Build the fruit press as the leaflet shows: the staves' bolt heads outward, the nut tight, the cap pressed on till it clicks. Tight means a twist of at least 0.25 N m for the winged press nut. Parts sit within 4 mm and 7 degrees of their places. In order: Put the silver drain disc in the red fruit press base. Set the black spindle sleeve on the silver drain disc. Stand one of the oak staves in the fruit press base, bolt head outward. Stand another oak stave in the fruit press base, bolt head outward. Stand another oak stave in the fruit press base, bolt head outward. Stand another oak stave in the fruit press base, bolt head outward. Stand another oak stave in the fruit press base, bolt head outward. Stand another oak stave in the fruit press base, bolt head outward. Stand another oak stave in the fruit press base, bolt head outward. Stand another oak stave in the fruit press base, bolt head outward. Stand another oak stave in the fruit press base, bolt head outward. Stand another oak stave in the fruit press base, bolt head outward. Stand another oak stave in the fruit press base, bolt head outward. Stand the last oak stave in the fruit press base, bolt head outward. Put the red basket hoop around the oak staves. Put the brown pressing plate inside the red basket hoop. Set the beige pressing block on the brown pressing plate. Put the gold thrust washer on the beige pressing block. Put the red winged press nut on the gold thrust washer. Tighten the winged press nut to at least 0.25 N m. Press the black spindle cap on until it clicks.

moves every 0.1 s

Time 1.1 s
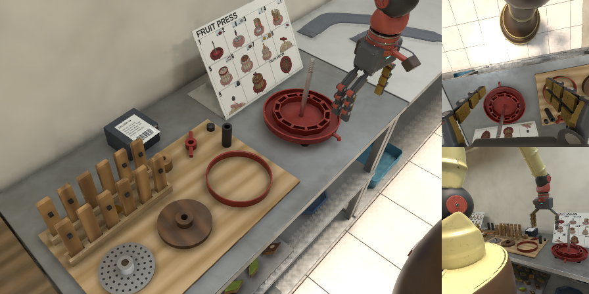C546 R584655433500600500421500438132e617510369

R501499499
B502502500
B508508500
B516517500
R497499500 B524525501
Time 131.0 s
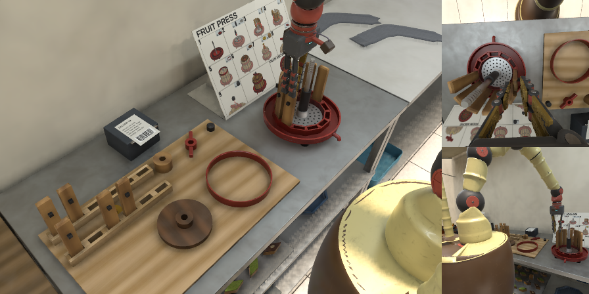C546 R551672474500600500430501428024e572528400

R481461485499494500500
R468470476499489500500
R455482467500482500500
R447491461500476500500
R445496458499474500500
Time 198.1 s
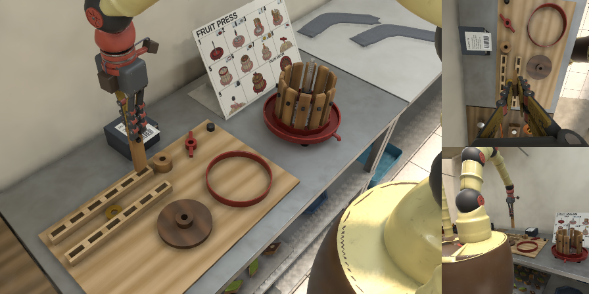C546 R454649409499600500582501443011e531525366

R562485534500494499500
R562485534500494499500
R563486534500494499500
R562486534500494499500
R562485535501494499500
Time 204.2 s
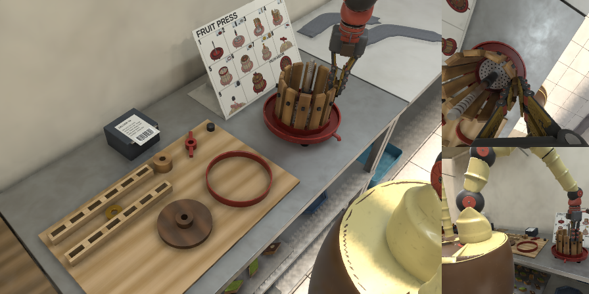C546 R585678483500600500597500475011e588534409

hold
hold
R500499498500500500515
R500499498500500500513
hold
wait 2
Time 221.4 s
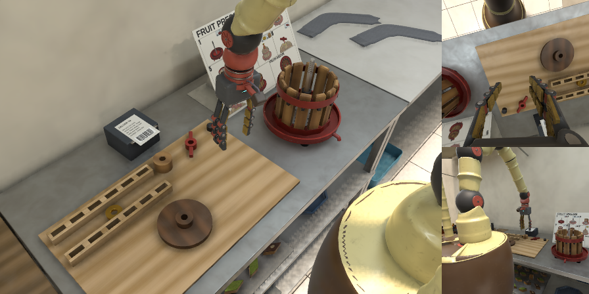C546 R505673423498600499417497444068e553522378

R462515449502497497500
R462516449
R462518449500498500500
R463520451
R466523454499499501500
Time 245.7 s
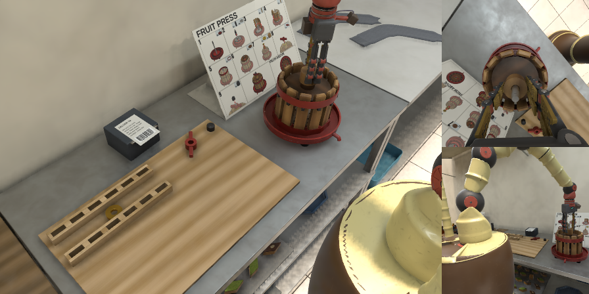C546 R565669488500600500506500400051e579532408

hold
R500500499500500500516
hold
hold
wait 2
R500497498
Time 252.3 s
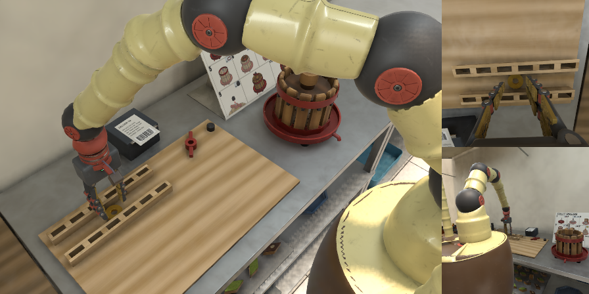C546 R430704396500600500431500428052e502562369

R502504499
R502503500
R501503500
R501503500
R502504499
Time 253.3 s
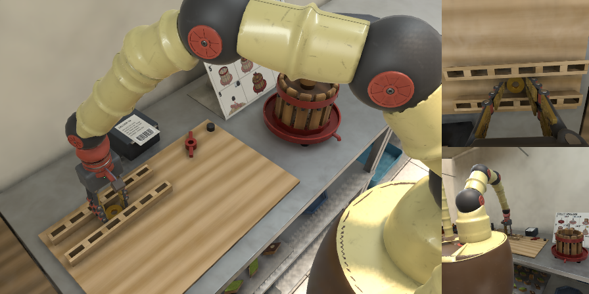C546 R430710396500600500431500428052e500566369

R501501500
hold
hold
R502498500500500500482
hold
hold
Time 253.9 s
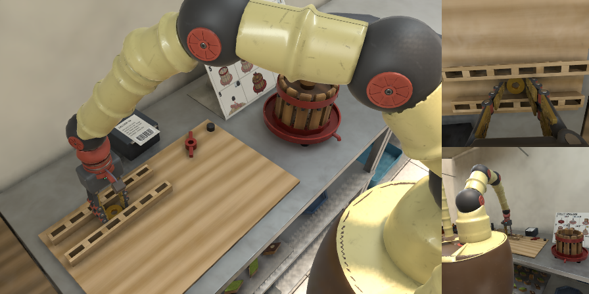C546 R430711396501600500431500428052e500567369

hold
hold
hold
hold
hold
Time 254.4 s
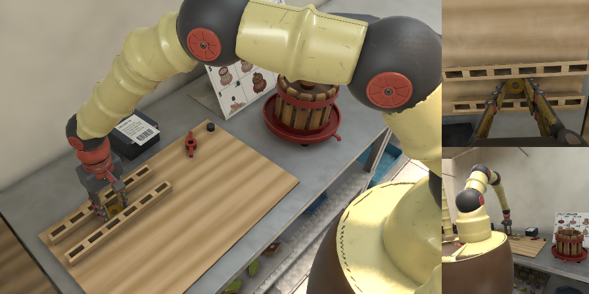C546 R430711396501600500431500428042e500567369

hold
R501494499
R501488499
R502475500
R503462502
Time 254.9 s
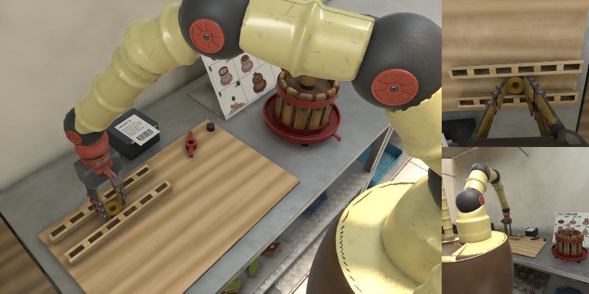C546 R431704396500600500431500428042e501564369

R510451507
R521446513500500500500
R533447521
R541452527
R546460531
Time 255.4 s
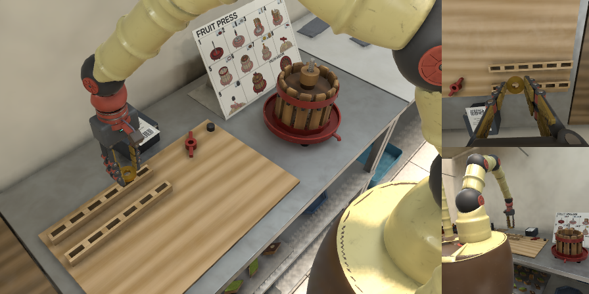C546 R445679405499600500431499428042e516543370

R549465532
R551470533
R552472534
R554475535
R554476536
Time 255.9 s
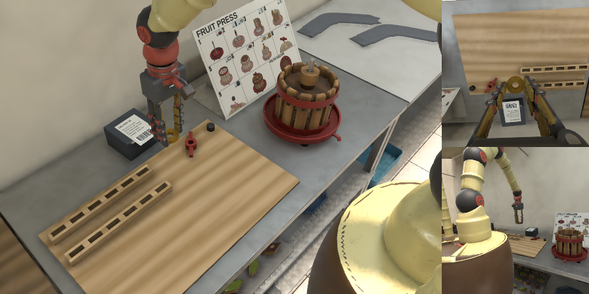C546 R471665423499600500431499428042e534529375

R555478536
R555479536
R555481536
R555482537
R556483537500500499500
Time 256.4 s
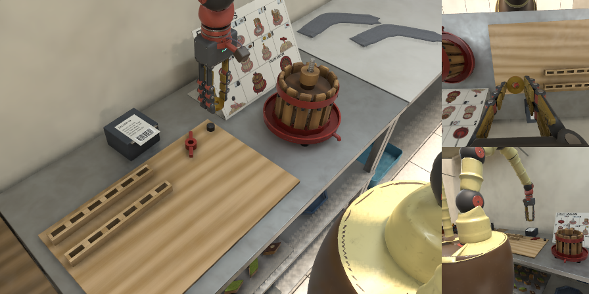C546 R499655442499600500431499428042e551521380

R556483537
R557484537
R557485537
R556486537
R556486537
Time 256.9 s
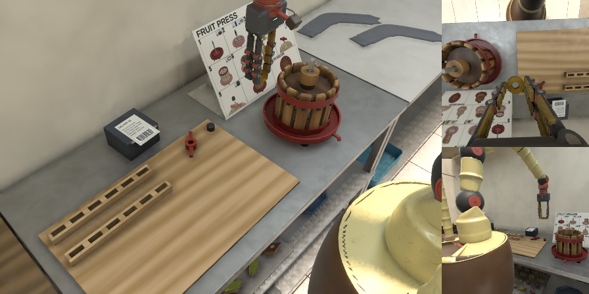C546 R528648462499600499431499428042e565518385

R556487538
R557489538
R557492537
R556494536
R549499532
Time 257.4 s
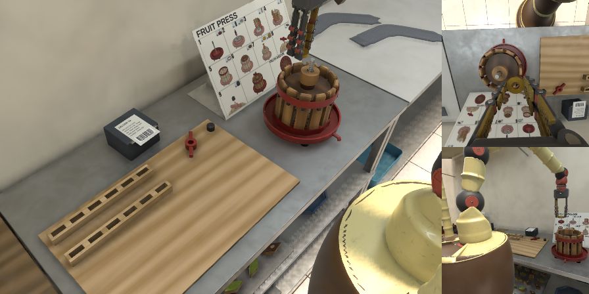C546 R556644482499600499431499428042e576520394

R540505525
R526511516
R513514507
R504511501
R500505498
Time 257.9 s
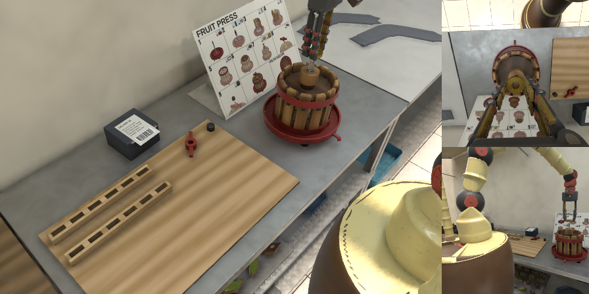C546 R566650488500600500431500428042e580524401

R500499498
hold
hold
hold
hold
hold
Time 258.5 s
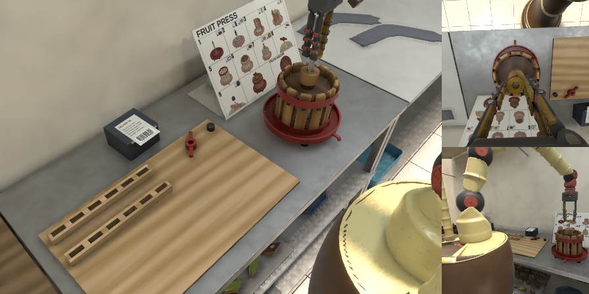C546 R566650488500600500431500428042e580524401

hold
hold
R499498497
R498498497
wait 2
R500498498
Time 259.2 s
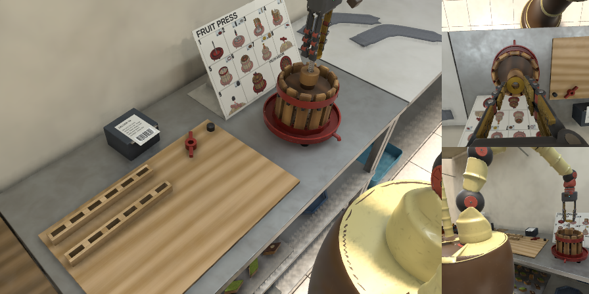C546 R565650488500600500431500428042e580524401

hold
R500499498
R500501499
R500503499
R500503499
R500503499
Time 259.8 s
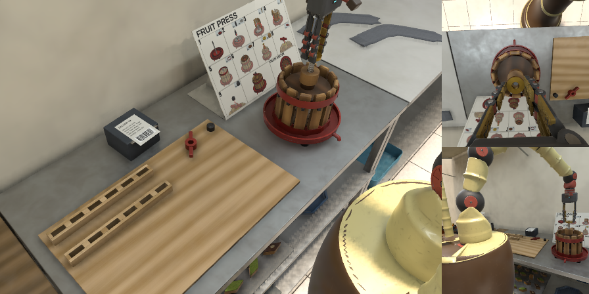C546 R565652488500600500431500428042e580525401

R500503498
R500503498
R500503498
R500503498
R500504498
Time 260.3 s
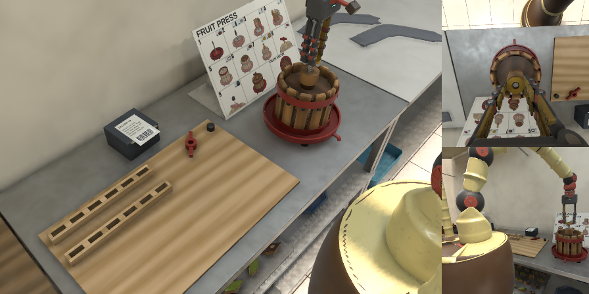C546 R565654488500600500431500428042e580526402

R500504498
R500504498
R500503499
R500504498
R500503498
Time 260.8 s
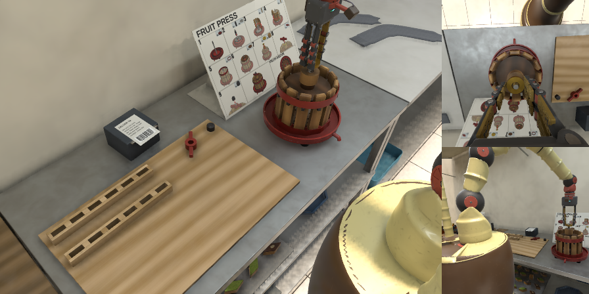C546 R565657488500600500431500428042e580527404

R500503498
R500503498
R500504498
R500503499
R500503499
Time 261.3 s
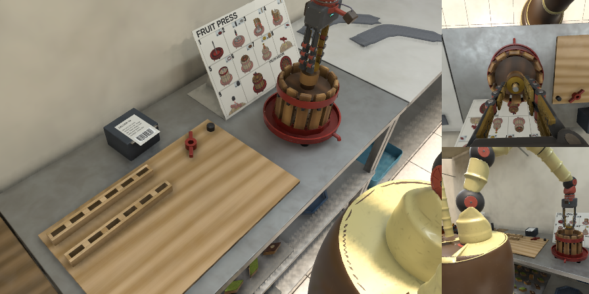C546 R565660488500600500431500428042e579528405

R500503499
R500504498
R500503498
R500503498
R500503498
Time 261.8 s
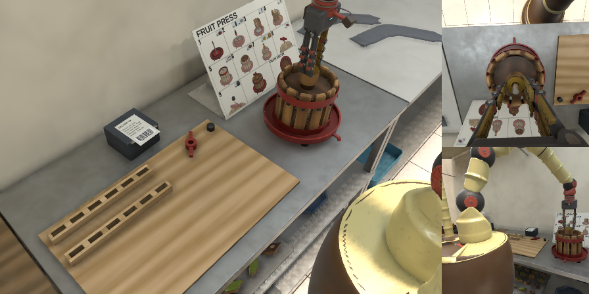C546 R565663488500600500431500428042e579530406

hold
R500498498
hold
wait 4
R500498498500500500516
hold
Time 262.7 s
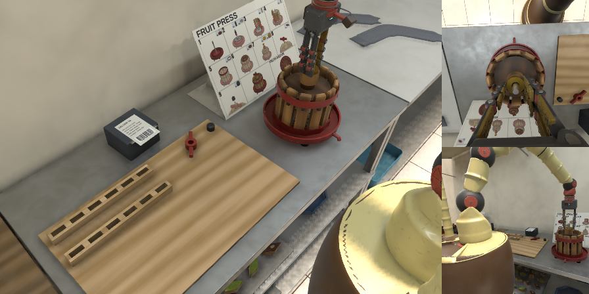C546 R565663488500600500431500428042e579530406

hold
hold
hold
R500498499
hold
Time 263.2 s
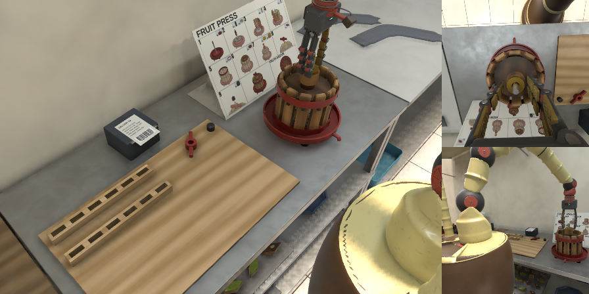C546 R565663488500600500431500428058e579530406

hold
R500495498
R500488498
R500476499
R499463499
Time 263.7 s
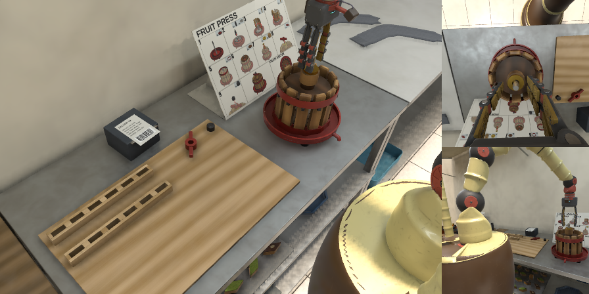C546 R565656488500600500431500428058e580528404

R494459497500497500500
R485466493500492500500
R473481489500484500500
R460499485500474500500
R452513482500464500500
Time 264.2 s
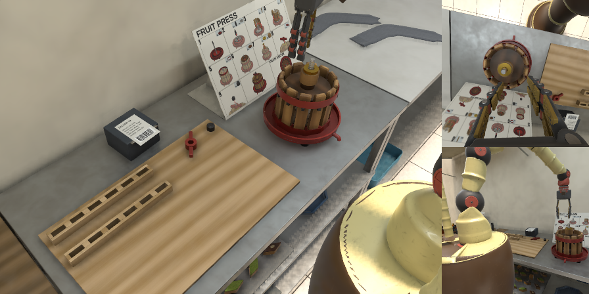C546 R552647483500600500455501411058e576522397

R449520480499458500500
R448523480500455501500
R448524480500454501500
R449525479500454501500
R449525479500454501500
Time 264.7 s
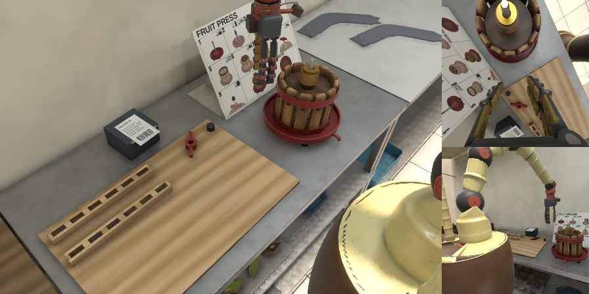C546 R527659474501600500528500404058e562527398

R448525480500454501500
R448525480500454501500
R449526481500454502500
R450527481500454502500
R451530481500455501500
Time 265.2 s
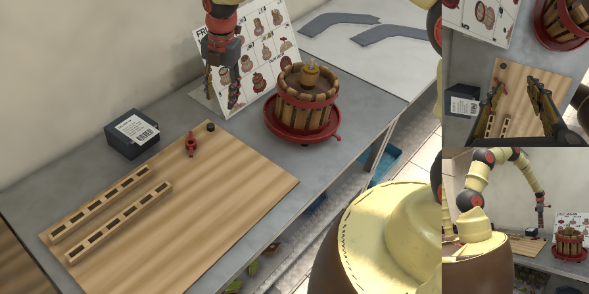C546 R497675463501600500594499465058e546536399

R451533481500457501500
R455536483500466501500
R463537485500479501500
R475533490500490502500
R488524495
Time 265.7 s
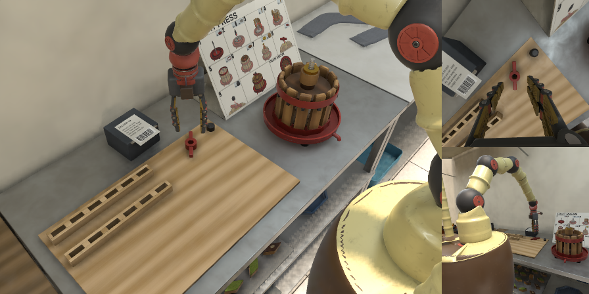C546 R477694456501600500600499509058e530551400

R497513499
R501505500
hold
hold
hold
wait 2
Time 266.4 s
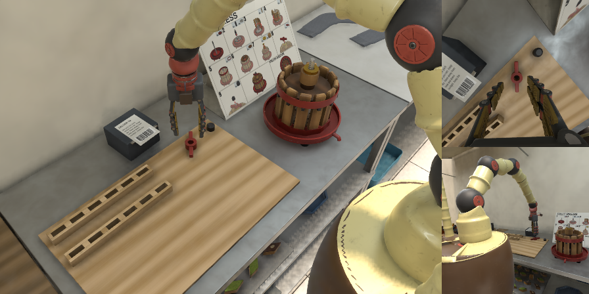C546 R476696456500600500600500508058e529554401

hold
R504498501
hold
hold
hold
R502505501500501500500
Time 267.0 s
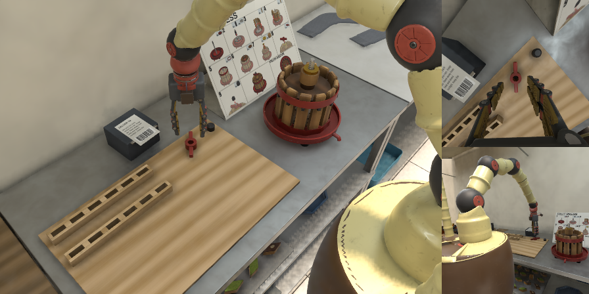C546 R477696456500600500600500508058e529554401

R503513503500503500500
R504524503500503500500
R503528502500502500500
R503525500
R501516500501501500468
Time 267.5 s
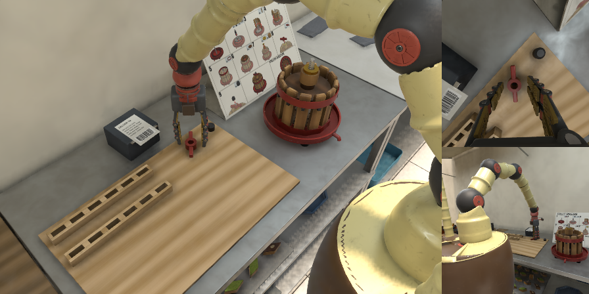C546 R478709457501600499600499504058e527563405

R501506499
hold
hold
hold
hold
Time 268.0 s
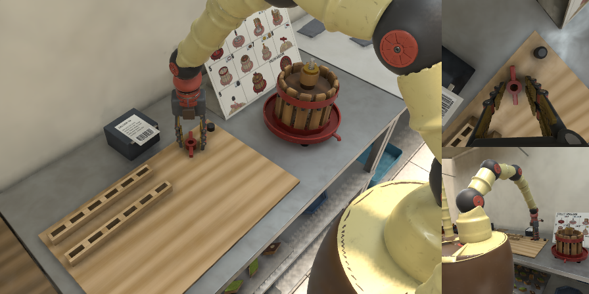C546 R478710457500600500600500504045e526564405

hold
hold
hold
hold
R502497500
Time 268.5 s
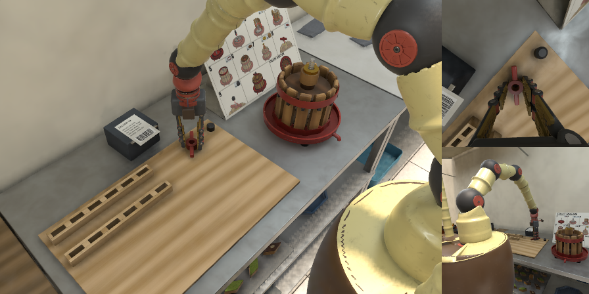C546 R478710457500600500600500504034e526564405

R501492500
R501483500
R504467501
R509453503500501501500
R519444507499504500500
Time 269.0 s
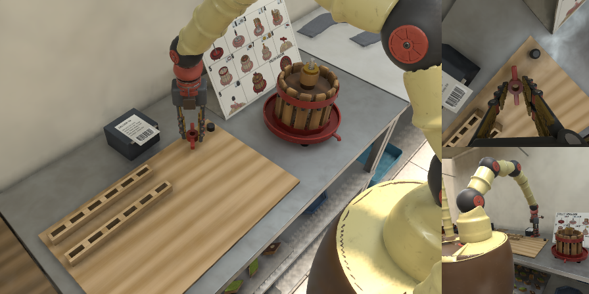C546 R479699458500600501600500503034e530555402

R529441510499506500500
R539443514499507500500
R546447516499507499500
R551453518499508499500
R554457519500508499500
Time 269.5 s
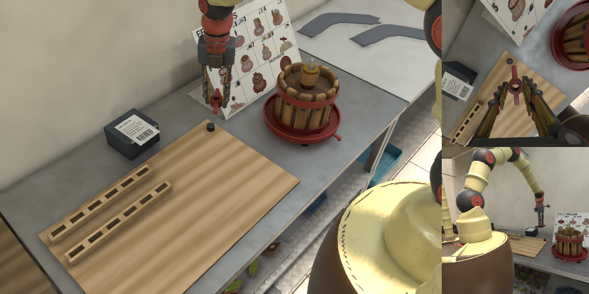C546 R499672465499600500600501491034e547536398

R557462519500507499500
R559464520500507499500
R561466521500508499500
R562468521499508499500
R562470521500508499500
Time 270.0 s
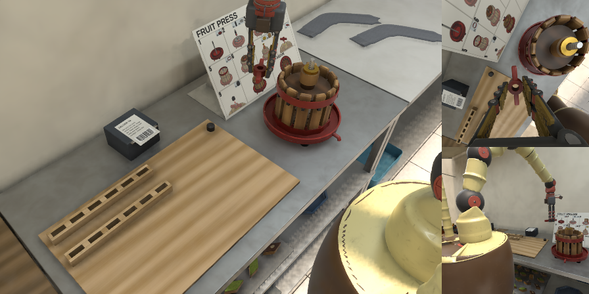C546 R526656474499600500598501479034e565525396

R562472521500507499500
R562476520500506499500
R559480520500505499500
R550491516500503499500
R538501512
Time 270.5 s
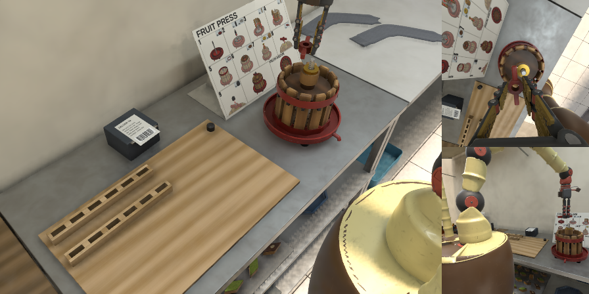C546 R560644486499600500595501468034e579522398

R522511506
R509513502
R502509498
R500502498
hold
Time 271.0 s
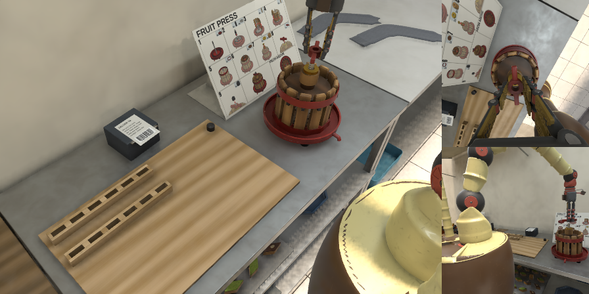C546 R565649488500600500595500468034e580524401

hold
hold
hold
hold
hold
hold
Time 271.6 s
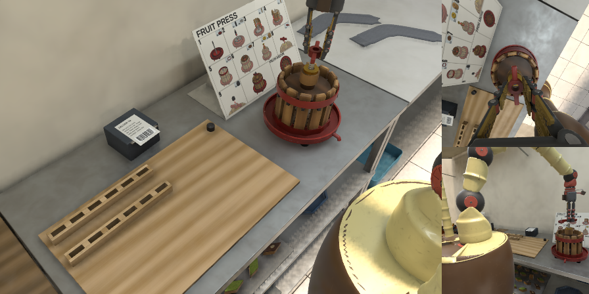C546 R566649488500600500595500468034e580524401

R499497497
R498497496
hold
hold
hold
hold
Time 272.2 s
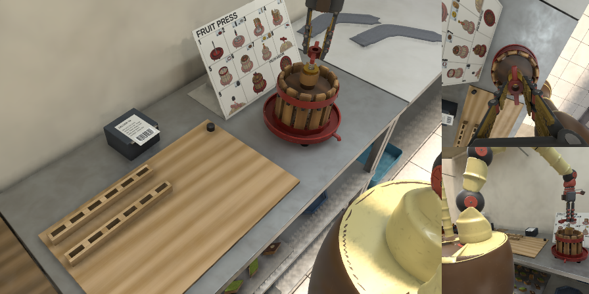C546 R565649487500600500595500468034e580524400

R500499499
R500501499
R500503499
R500503499
R500503499
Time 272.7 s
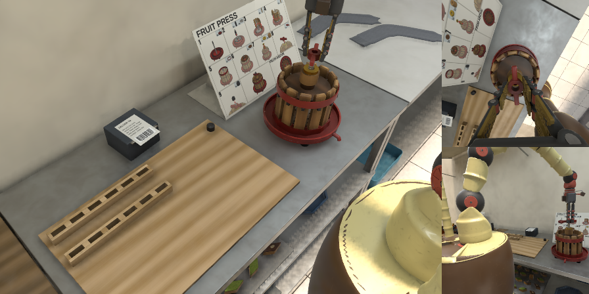C546 R565652488500600499595500468034e580525401

R500503499
R500503498
R499502498
R499503498
R500503498
